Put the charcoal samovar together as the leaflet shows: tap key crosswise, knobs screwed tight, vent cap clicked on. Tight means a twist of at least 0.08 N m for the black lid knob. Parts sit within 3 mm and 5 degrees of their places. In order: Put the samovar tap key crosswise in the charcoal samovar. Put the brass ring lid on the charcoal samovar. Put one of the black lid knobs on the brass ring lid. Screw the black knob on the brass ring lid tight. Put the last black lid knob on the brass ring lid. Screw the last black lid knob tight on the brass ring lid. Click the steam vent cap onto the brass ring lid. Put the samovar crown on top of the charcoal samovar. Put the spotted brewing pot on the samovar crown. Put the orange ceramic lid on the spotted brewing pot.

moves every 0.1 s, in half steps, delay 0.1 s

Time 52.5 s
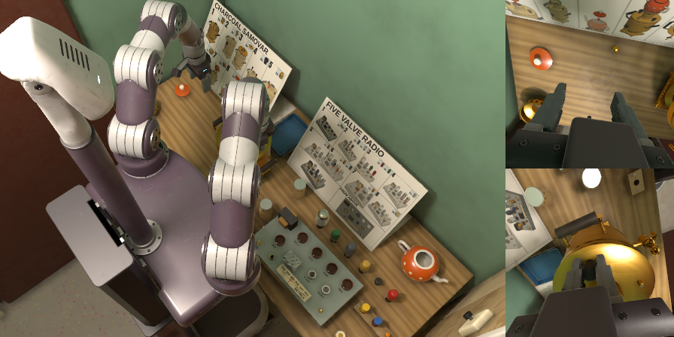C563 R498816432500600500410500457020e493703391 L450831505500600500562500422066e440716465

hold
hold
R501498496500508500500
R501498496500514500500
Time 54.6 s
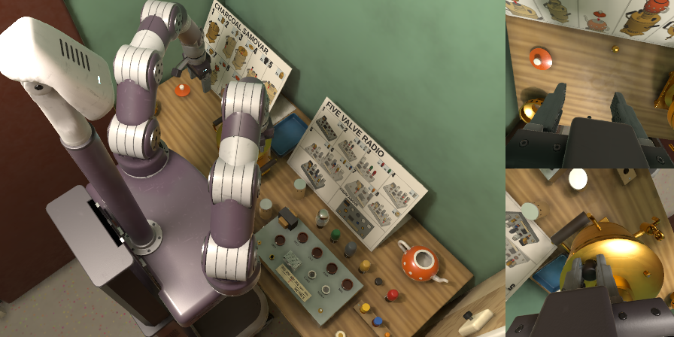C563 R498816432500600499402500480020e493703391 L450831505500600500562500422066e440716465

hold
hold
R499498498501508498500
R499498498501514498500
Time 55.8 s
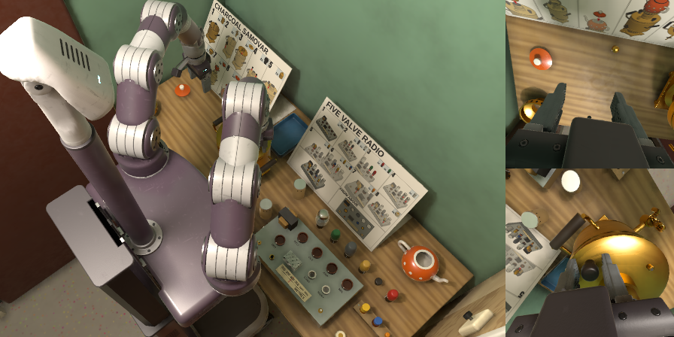C563 R498816432500600499400500491031e493703391 L450831505500600500562500422066e440716465

R501498498500476500500
R501500498500432500500
R499500498502400501500
R499498496502390501500
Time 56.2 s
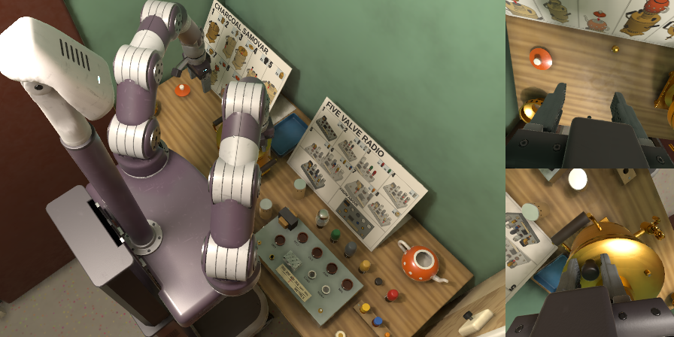C563 R498816432500600499408500460031e493703391 L450831505500600500562500422066e440716465

R501496496500390500500
R501498498499388502500
R499500498499388502500
R499498498499388502500
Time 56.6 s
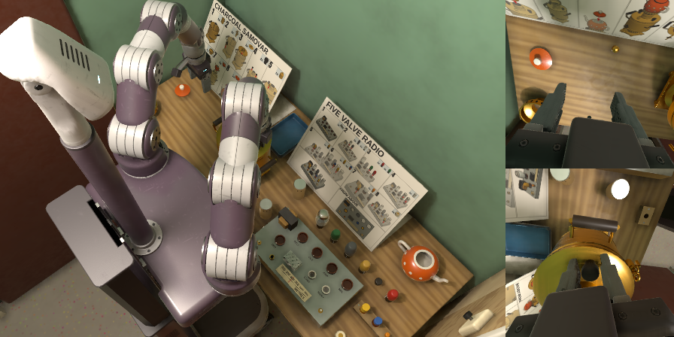C563 R498816432500600500465500406031e493703391 L450831505500600500562500422066e440716465

R499498498502388501500
R501498498502388501500
R501498496500390500500
R501498496499390502500
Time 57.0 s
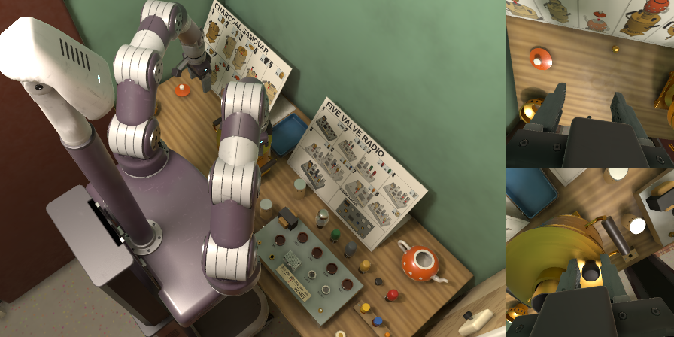C563 R498816432500600500544500410031e492703391 L450831505500600500562500422066e440716465

R499498496499388502500
R499498498500388500500
R499498498500388500500
R499498498500388500500
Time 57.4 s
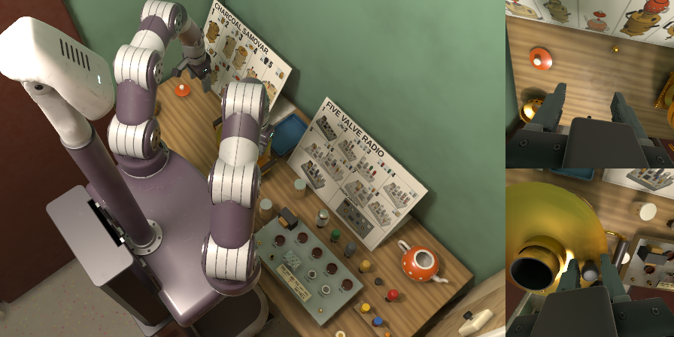C563 R498816432500600500595500470031e492703391 L450831505500600500562500422066e440716465

R499500496500388500500
R501498496499390502500
R501498498499390502500
R501498498502388501500
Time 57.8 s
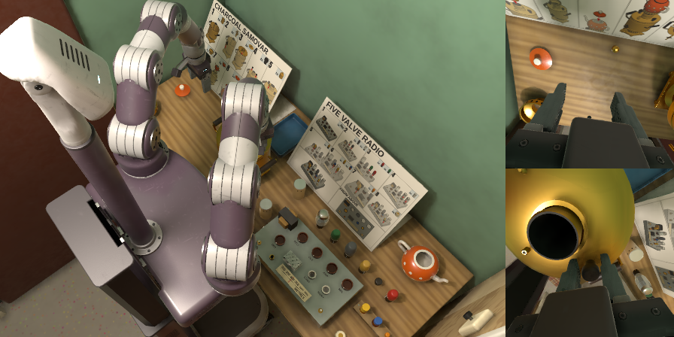C563 R498816432500600500588500548031e493703391 L450831505500600500562500422066e440716465

R499498498502388501500
R499498498500388500500
R499498498500388500500
R499498496500388500500
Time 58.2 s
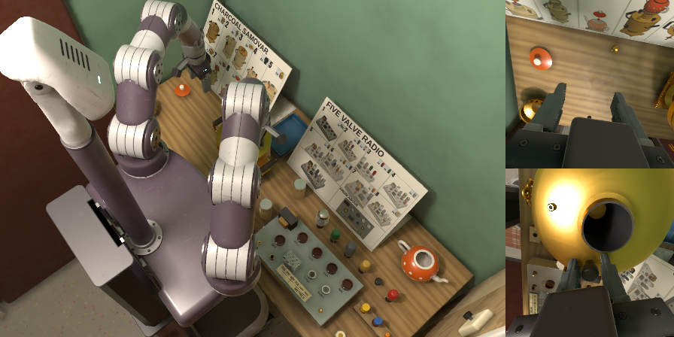C563 R497816432500600500525500597031e493703391 L450831505500600500562500422066e440716465

R501498496502390501500
R501498498501390502500
R501498498499388502500
R499498498500388500500
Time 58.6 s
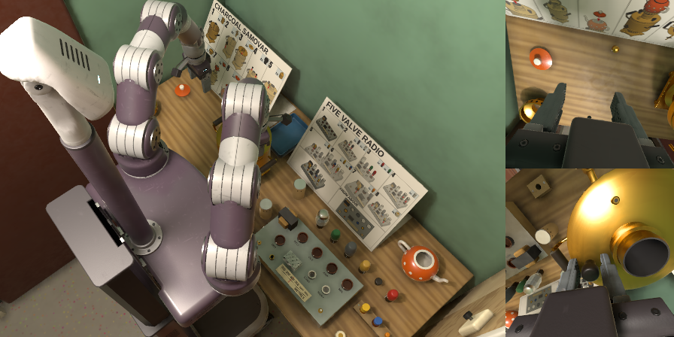C563 R498816432499600500448500585031e493703391 L450831505500600500562500422066e440716465

R499498496500412500500
R499498496500456500500
hold
R501498498502500501500
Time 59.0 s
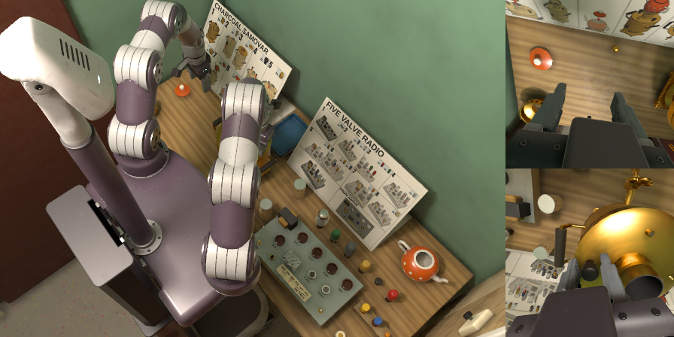C563 R498816432500600499413500549031e492703391 L450831505500600500562500422066e440716465

hold
hold
R499496496
R499494496500500500469
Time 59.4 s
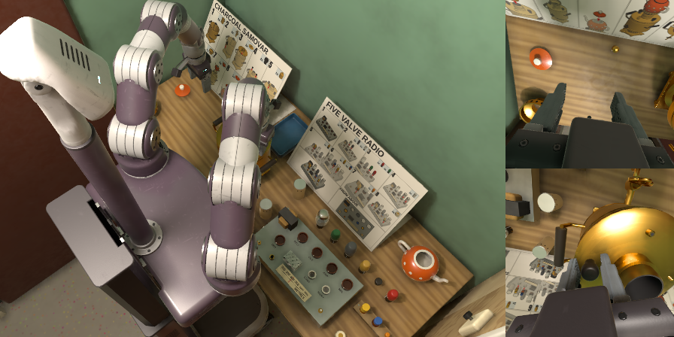C563 R498816432500600500413500550031e493703390 L450831505500600500562500422066e440716465

R499494498
hold
hold
R499498498500508500500
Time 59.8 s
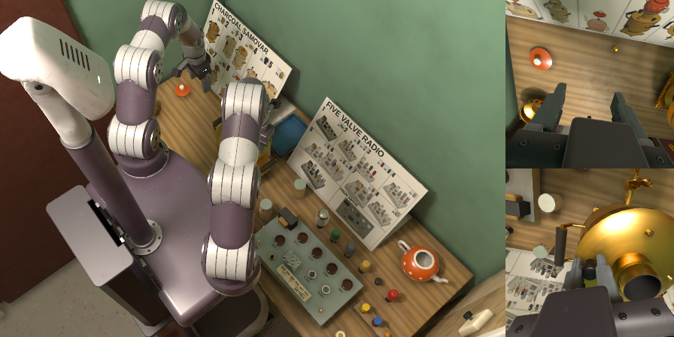C563 R498815432500600500413500549020e493703390 L450831505500600500562500422066e440716465

R499498498500546500500
R501496498500588500500
R501496496501612498500
R501498496501616498500
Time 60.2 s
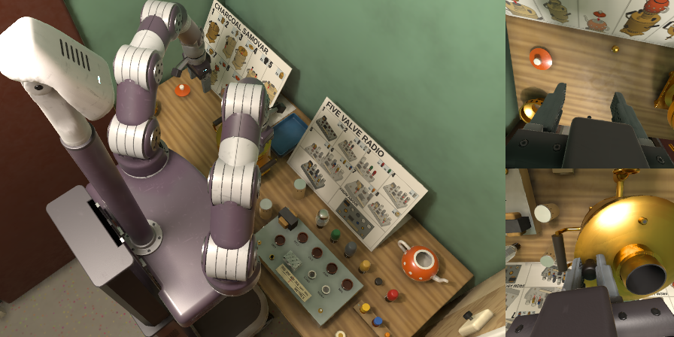C563 R498815432499600500441500581020e493703390 L450831505500600500562500422066e440716465

R499498498500614500500
R499498498500614500500
R499498498499616498500
R499498498501616498500
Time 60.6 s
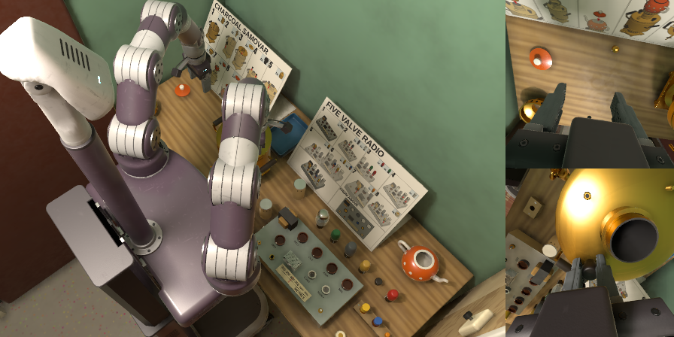C563 R498815432500600500520500598020e492703390 L450831505500600500562500422066e440716465

R501498498500616500500
R501496496500616500500
R501496496500616500500
R499498498500614500500
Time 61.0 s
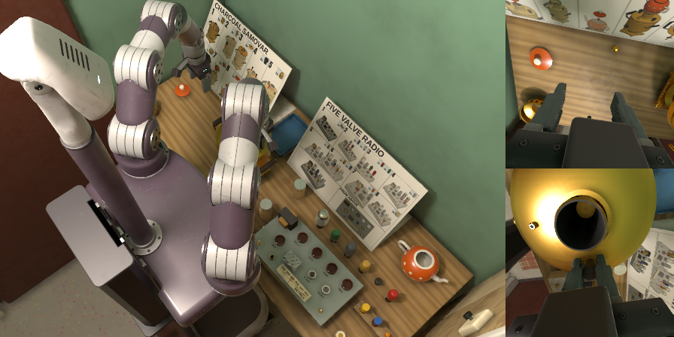C563 R498815432500600500587500550020e493703390 L450831505500600500562500422066e440716465

R499498498500616500500
R499498498501616498500
R499498496501616498500
R499498496500614500500
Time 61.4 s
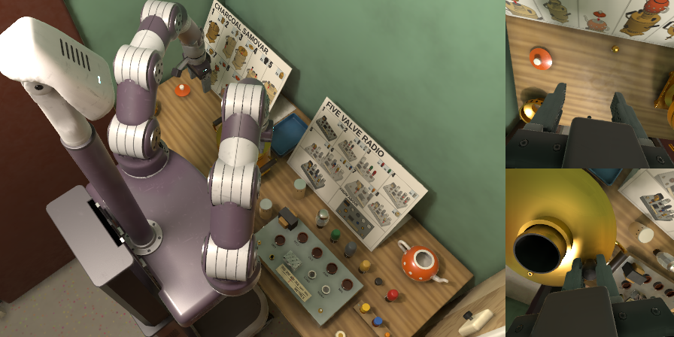C563 R498815432500600500595500469020e492703390 L450831505500600500562500422066e440716465

R501498496500614500500
R501498498499616498500
R501498498499616498500
R499498496501616498500
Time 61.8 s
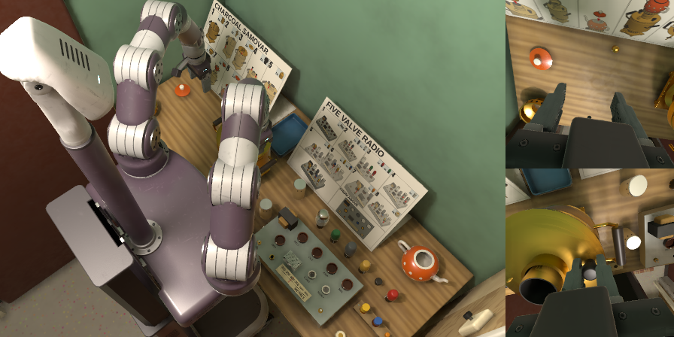C563 R498815432500600500541500409020e492703390 L450831505500600500562500422066e440716465

R499498496500616500500
R499498498500610500500
R501498498500584500500
R501498498500556500500
